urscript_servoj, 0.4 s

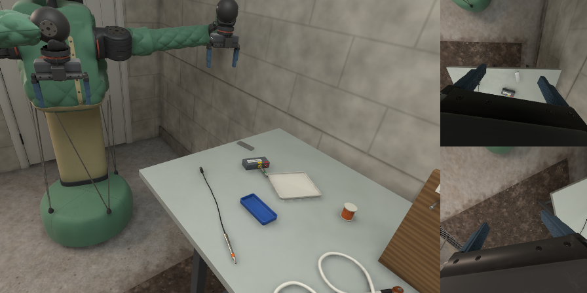R joints 100 29 -83 112 -78 97 -95, 641 22 268, 0 0 -100, 0 100 0, 110. L joints 72 101 -48 122 106 -108 25, 456 617 317, 0 0 -100, 0 100 0, 110. Torso joints 569. Camera 1514 80 616, -75 41 -51, 42 90 10
servoj([1.7473, 0.5034, -1.4509, 1.9619, -1.3527, 1.6969, -1.6595]) # right
rq_move(0) # right
servoj([1.2512, 1.7634, -0.8397, 2.1309, 1.8505, -1.8836, 0.4344]) # left
rq_move(0) # left
set_torso([0.569])

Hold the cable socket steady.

servoj([1.7344, 0.4907, -1.4462, 1.9317, -1.3685, 1.6729, -1.6629]) # right
rq_move(9) # right
servoj([1.2235, 1.6822, -0.8340, 2.1035, 1.8091, -1.8750, 0.4651]) # left
rq_move(14) # left
